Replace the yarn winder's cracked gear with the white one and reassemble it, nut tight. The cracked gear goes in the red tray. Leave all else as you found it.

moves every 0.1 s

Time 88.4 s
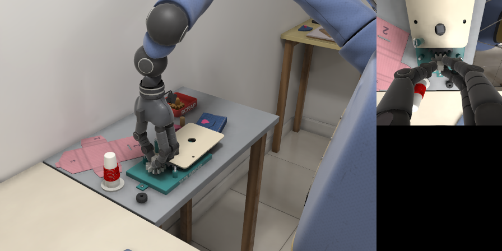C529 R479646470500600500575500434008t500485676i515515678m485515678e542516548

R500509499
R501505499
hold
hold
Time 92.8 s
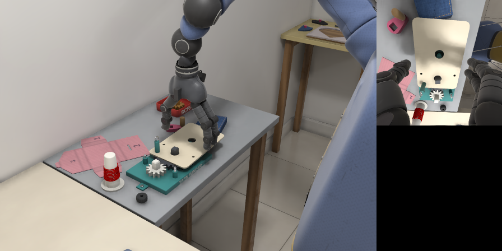C529 R500643497502600502580500440139t500417677i515580679m485578679e567512569

R500506498
R501509498501499500500t500498499
R500512499t500499500
R500514499500500500500
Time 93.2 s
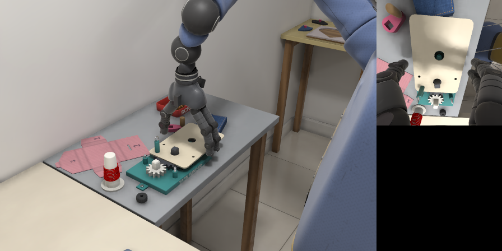C529 R500648497502600503580500441148t500414677i515585678m485584678e564514568

R500513499e494508503
R501508499e497504501
Re499502501
hold
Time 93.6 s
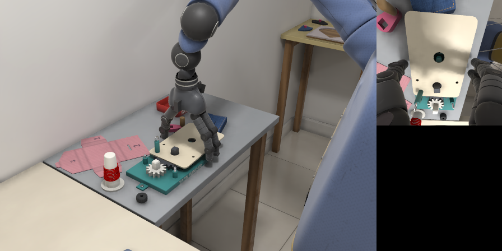C529 R500651497502600503580500440148t500414677i515585678m485584678e562516568

hold
Rt500505500i500497500m500496500
Ri500496500m500495500
Rt500504500i500496500m500495500
Rt500503500i500496500m500496500
Ri500496500m500496500
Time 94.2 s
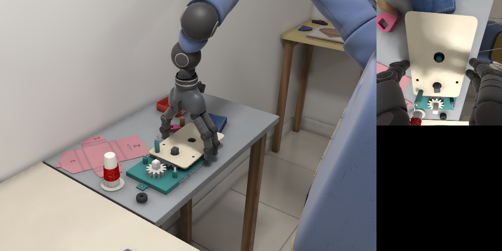C529 R500651497502600503580500440137t500420677i515580679m485578678e562516569

Rt500502500i500496500m500496500
Rt500502500i500497500m500496500
Rt500503500i500497500m500496500
Rt500503500i500497500m500496500
Rt500498500i500497500m500501500
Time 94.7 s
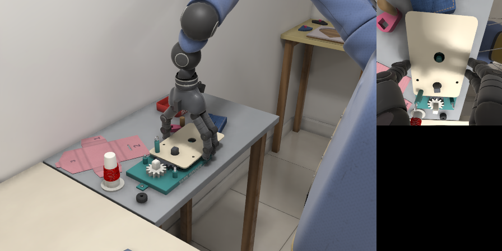C529 R500651497502600503580500440128t500423677i515574679m485573678e562516569

Ri500497500m500501500
Ri500501500
Rt500508501i500498501m500495501
Rt500515501i500493501m500490501
